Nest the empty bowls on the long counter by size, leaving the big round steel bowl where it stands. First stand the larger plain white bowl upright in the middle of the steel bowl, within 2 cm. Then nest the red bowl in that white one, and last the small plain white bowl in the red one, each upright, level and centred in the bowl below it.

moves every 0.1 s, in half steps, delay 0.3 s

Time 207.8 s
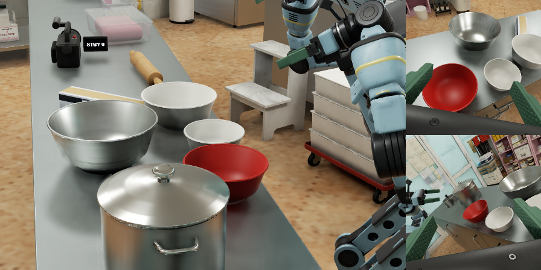C524 R552608749451507413418532548110e589677823 L547619623416549522533514593110e598644555

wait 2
L498500500502500500500
L494500501504500499500
L490500500506502497500
L486500500509502496500
L482502501511502496500
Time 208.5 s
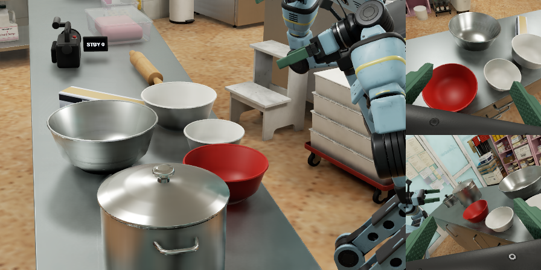C524 R552608749451507413418532548110e589677823 L547619624416549522533514593110e598644555

L478502502513502494500e482516503
L474502503515502493500e479518506
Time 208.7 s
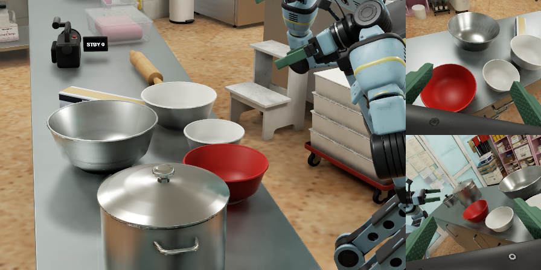C524 R553608749451507413418532548110e589677823 L546619624417550524534512593110e597645555

L470502503517502493500e479520506
L464506504519502491500e477524506
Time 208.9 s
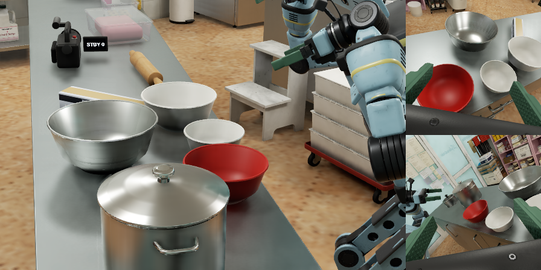C524 R553608749451507413418532548110e589677823 L544620624418550527535507594110e596646555

L461506507521502490500e475522509
L457506512521504490500e472522511
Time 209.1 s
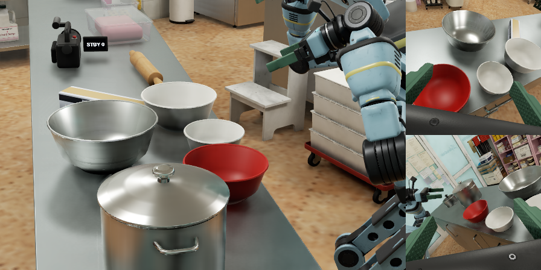C524 R552608749451507413418532548110e589677823 L541620624419550530536501593110e594648556

L454510514521504490500e464524517
L449512519520504488500e460524517
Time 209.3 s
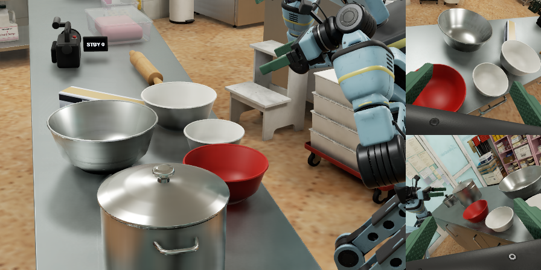C524 R553608749451507413418532548110e589677823 L538620625421551535536493593110e592650556

L443516524522504486500e461520519
L442516529520504486500e461520519
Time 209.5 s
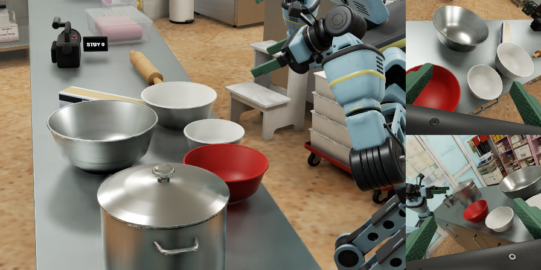C524 R553608749451507413418532548110e589677823 L534621625423551539537486592110e589652557

L441520533520504486500e458520524
L438524541518506487500e454516528
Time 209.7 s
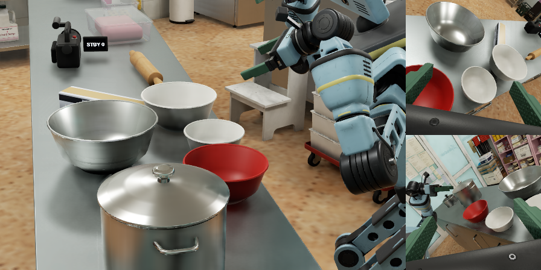C524 R553608749451507413418532548110e589677823 L527622628427551545538475589110e584655559

L437526548516506485500e454514528
L440528553514504485500e455506530
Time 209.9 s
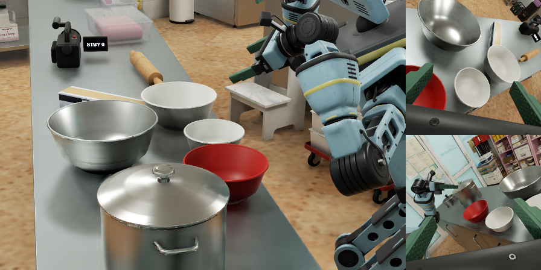C524 R553608749451507413418532548110e589677823 L521624631431551550538466586110e580657561

L440532560512504486500e451506535
L443536565508504486500e452502537
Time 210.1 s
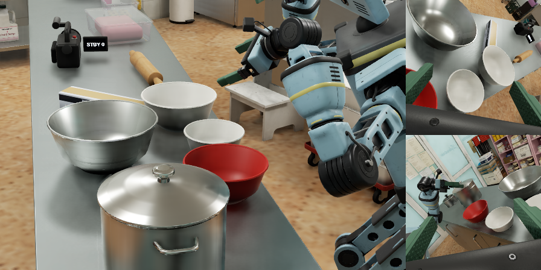C524 R553608749451507413418532548110e589677823 L516626634434551554538460584110e575659564

L445538569506504487500e456498536
L448538572504504487500e456494538
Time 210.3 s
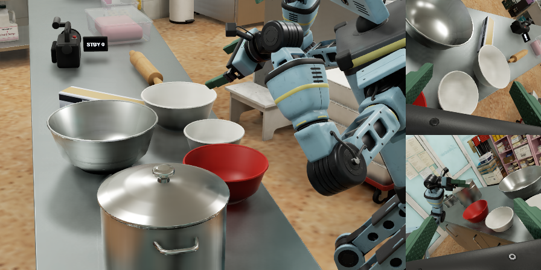C524 R552608749451507413418532548110e589677823 L508630641439552560537452580110e570660568

L452540574500502488500e454488541
L456542573496502491500e458486540
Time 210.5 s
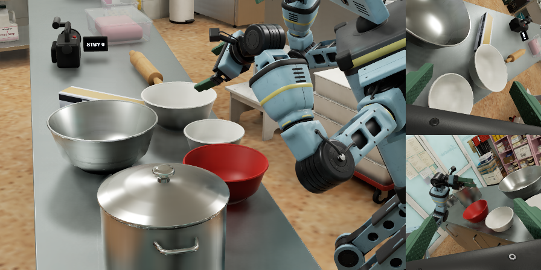C524 R553608749451507413418532548110e589677823 L503632647442553562536448578110e564660572

L460544572495502493500e461484542
L463544568493502493500e463478541
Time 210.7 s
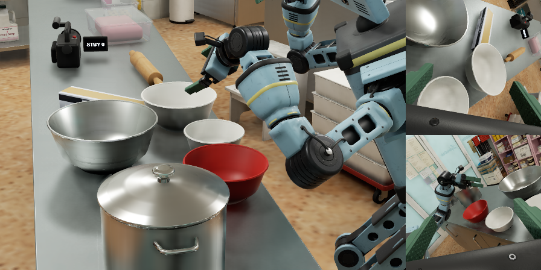C524 R552608749451507413418532548110e589677823 L496638657447556564534444576110e559659576

L465544565491500494500e465480543
L468542561489500496500e469474540
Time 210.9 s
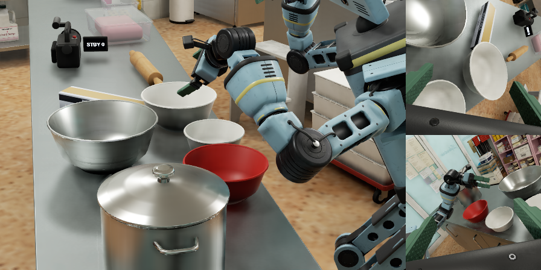C524 R552608749451507413418532548110e589677823 L492641663450558564533444576110e554658581

L471542554487500498500e473476539
L474540547488498500500e476478537
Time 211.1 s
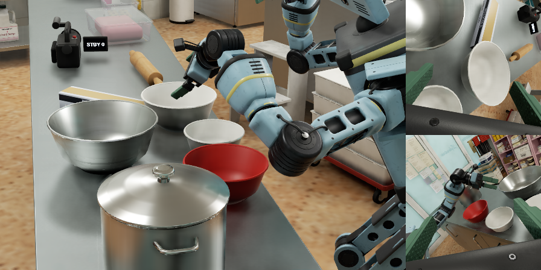C524 R552608749451507413418532548110e589677823 L487647673453562563532446578110e550656585

L475536541488498502500e479470532
L476536535486498502500e481472532
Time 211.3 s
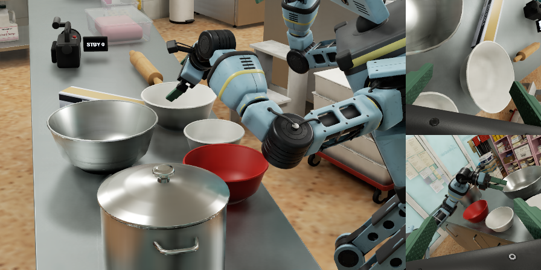C524 R552608749451507413418532548110e589677823 L483652680454565560531448580110e547653590

L477530529486498502500e483476531
L480526524486498502500e487476529
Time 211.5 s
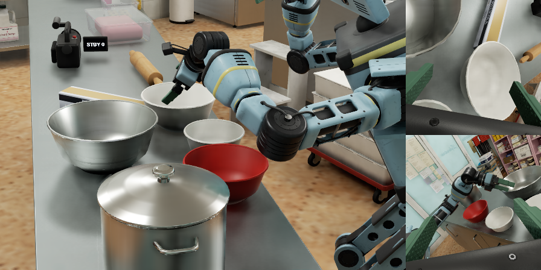C524 R552608749451507413418532548110e589677823 L480656685454568557530452582110e544651594

L481524518489498504500e488478526
L482520515491498504500e490480524
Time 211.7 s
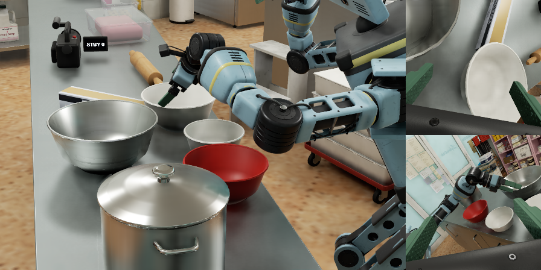C524 R552608749451507413418532548110e589677823 L478660689453571553530456585110e542647598

L486518511491498504500e493484518
L487512506492498503500e493484518
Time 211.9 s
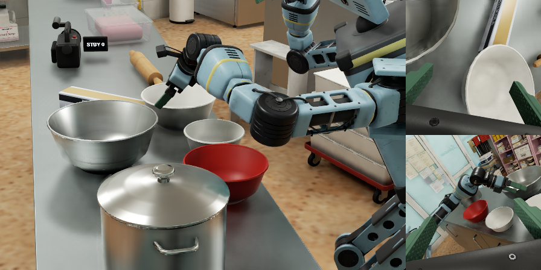C524 R552608749451507413418532548110e589677823 L476663692453573549530461587110e540645601

L489510504492498503500e496488513
L492506503e497490509
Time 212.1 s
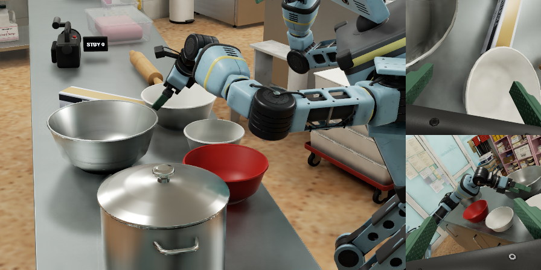C524 R552608749451507413418532548110e590677823 L474666694451574546530465589110e539643604

L496506503
L498502500498500500500
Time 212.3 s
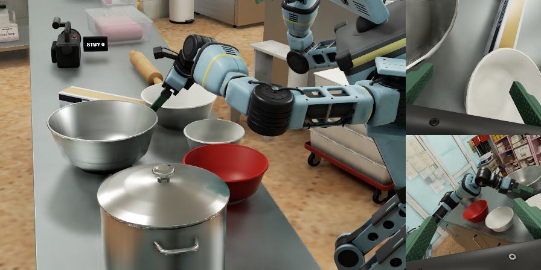C524 R552608749451507413418532548110e589677823 L472667695450575543530468590110e539641605

hold
L500500500
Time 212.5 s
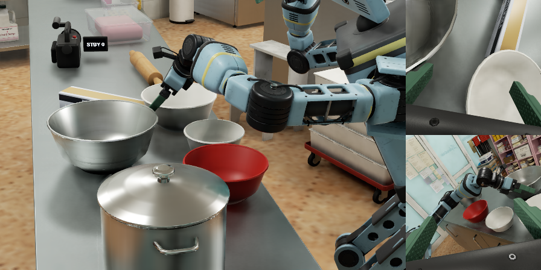C524 R553608749451507413418532548110e590677823 L471668695449575541530470591110e538640606

hold
hold
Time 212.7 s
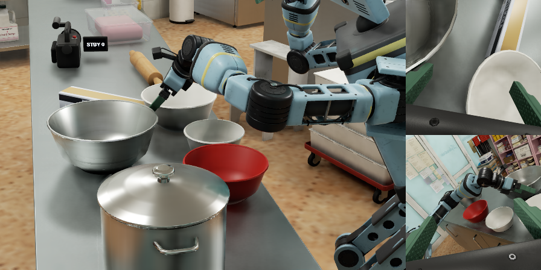C524 R552608749451507413418532548110e589677823 L471668695449576541530471591110e538640607

L512516508500500500460
L521532517500500500460
L521540517500500500460
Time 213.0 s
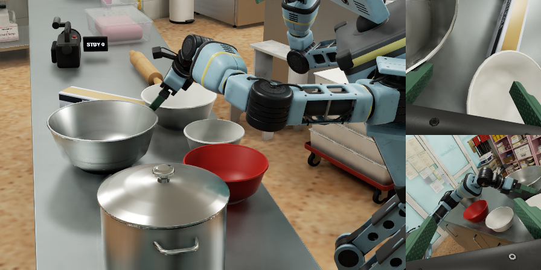C524 R553608749451507413418532548110e589677823 L471668695449576541530471591110e538640607

L517540515500500500460
L510532510500500500460
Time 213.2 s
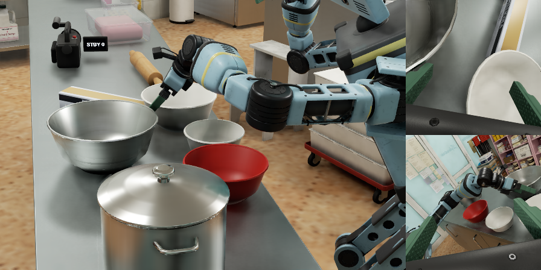C524 R552608749451507413418532548110e589677823 L472669696449576541530471591104e538640607

L503522508500500500472
hold
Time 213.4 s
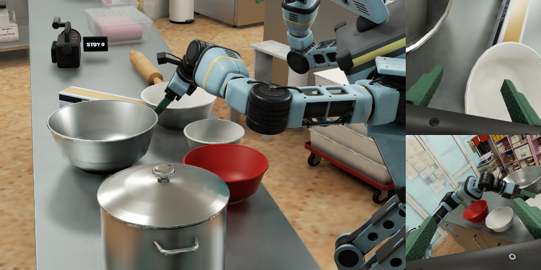C524 R553608749451507413418532548110e589677823 L474674698449576541530471591076e538642607

L500504502
hold
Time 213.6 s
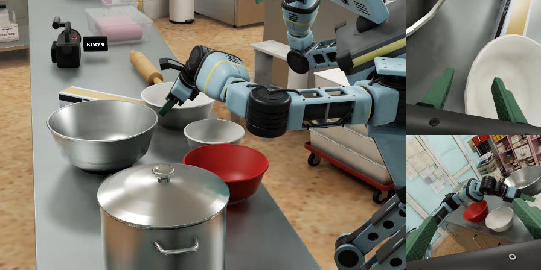C524 R552608749451507413418532548110e589677823 L475677699449576541530471591054e538644607

L500500500500500500467
hold
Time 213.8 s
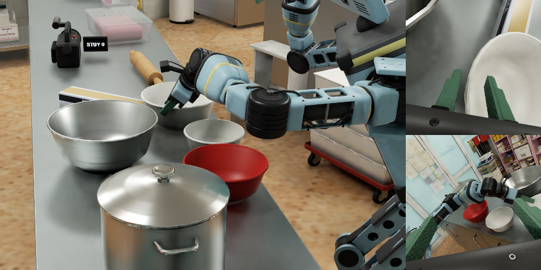C524 R552608749451507413418532548110e589677823 L476679700449576541530471591033e538645607

hold
hold
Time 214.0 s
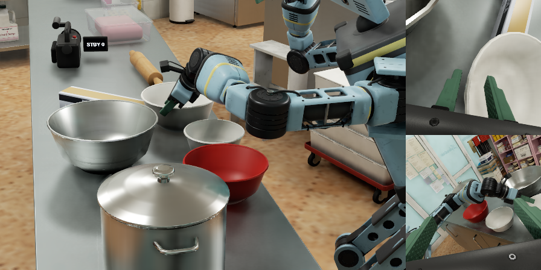C524 R553608749451507413418532548110e589677823 L476679700449576541530471591033e538645607

hold
hold
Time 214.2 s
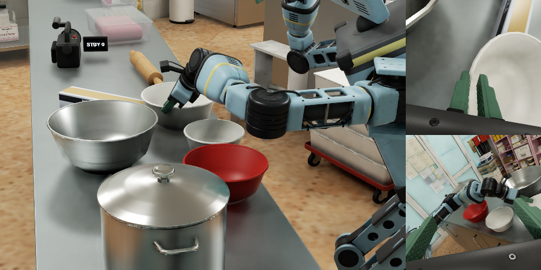C524 R552608749451507413418532548110e589677823 L476679700449576541530471591005e538645607

L500482500
L500462500
L500436502
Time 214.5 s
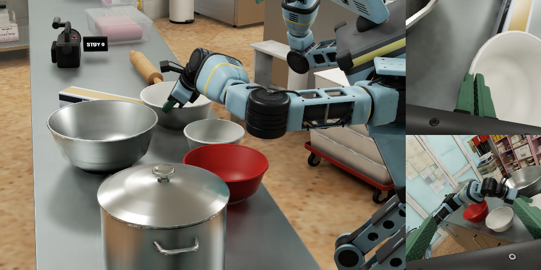C524 R552608749451507413418532548110e589677823 L476679700449576541530471591002e538645607

L502418498e502458502
L496402489502496502500e504448501
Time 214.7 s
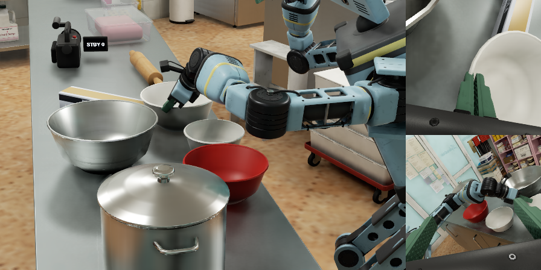C524 R552608749451507413418532548110e589677823 L476678700449576540530472591002e538644607

L489398473502490500500e506446499
L477404453502482500500e509452496
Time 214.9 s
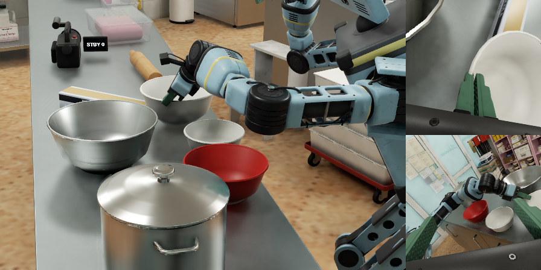C524 R552608749451507413418532548110e589677823 L476672700449576540530472591002e537641608

L468416433500476500500
L462440413498472500500
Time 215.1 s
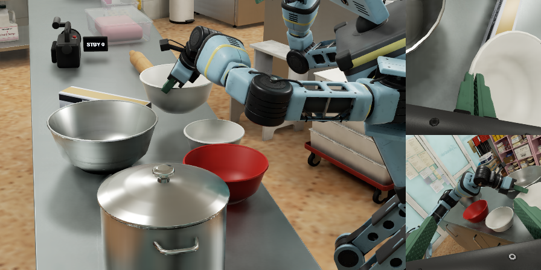C524 R552608749451507413418532548110e589677823 L475661699448576540529472591002e538636608

L456456402498472500500
L453476397498472500500
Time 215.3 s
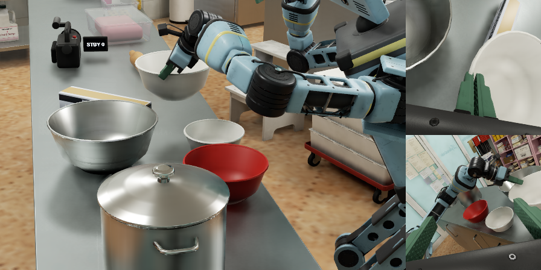C524 R553608749451507413418532548110e589677823 L473651694446576536523472593002e539630608

L453486395498472500500
L452496393498472500500
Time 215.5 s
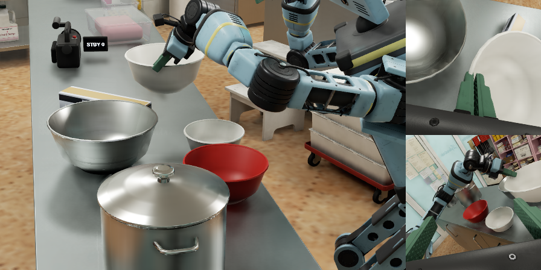C524 R552608749451507413418532548110e589677823 L469644685442576530513473595002e540627606

L454504392498472500500
L455514394498472500500
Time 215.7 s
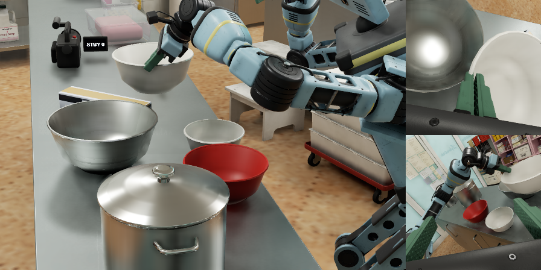C524 R553608749451507413418532548110e589677823 L463641674440576523503474596002e542626604

L455524398498472500500e505506485
L459540408500478500500e509510480
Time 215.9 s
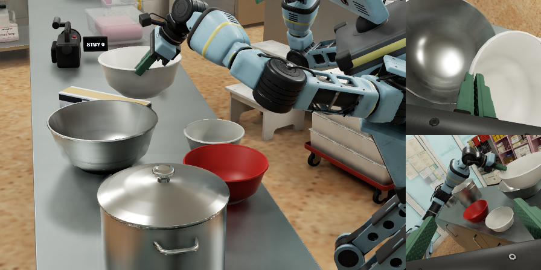C524 R552608749451507413418532548110e589677823 L459640665438577517496475597002e543626601

L466554421500484502500e504522479
L478564445500490502500
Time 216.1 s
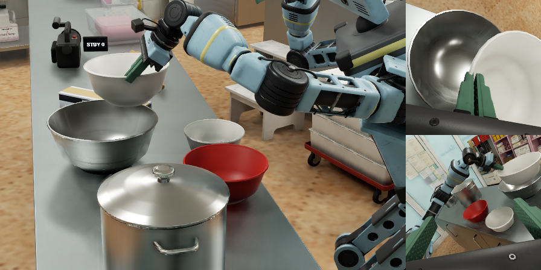C524 R552608749451507413418532548110e589677823 L454641653437577510485476596002e544627599

L487560472
L496550491500500500500
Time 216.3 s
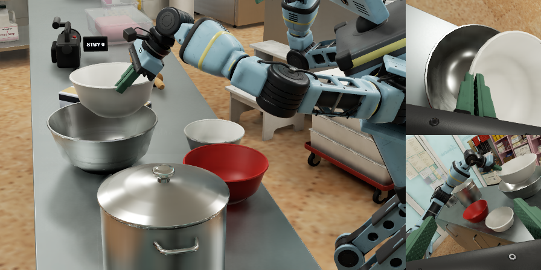C524 R552608749451507413418532548110e589677823 L448646640436577502474476594002e544628597

L500536498
L500518500
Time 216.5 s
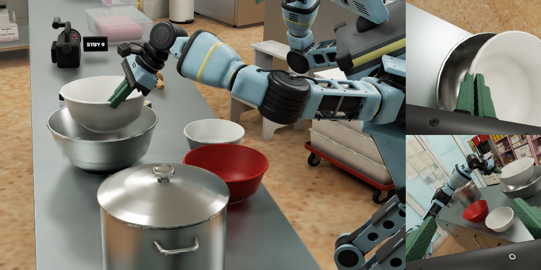C524 R552608749451507413418532548110e589677823 L445653634436577499470476592002e545631595

hold
hold
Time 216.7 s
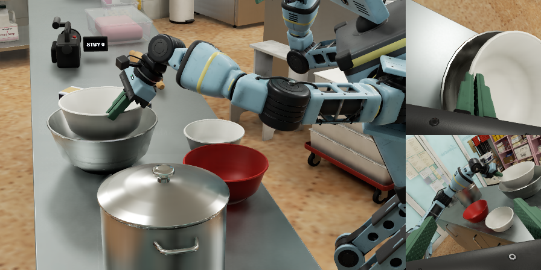C524 R552608749451507413418532548110e589677823 L445659632436577499470476592002e545634594

hold
hold
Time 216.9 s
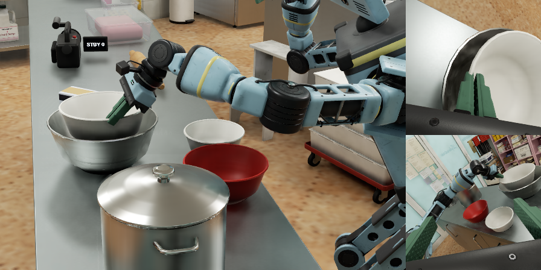C524 R552608749451507413418532548110e589677823 L445661632436577499470476592002e545635593

hold
L500498502
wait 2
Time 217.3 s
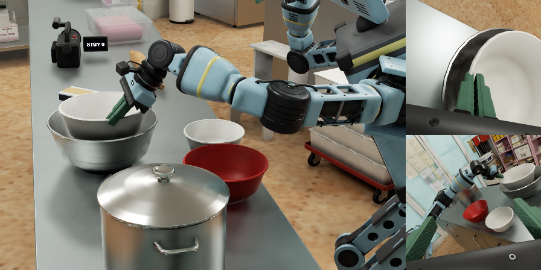C524 R552608749451507413418532548110e589677823 L445661632436577499470476592002e545635593

hold
L497520507
L494544511
L492554510500500502500
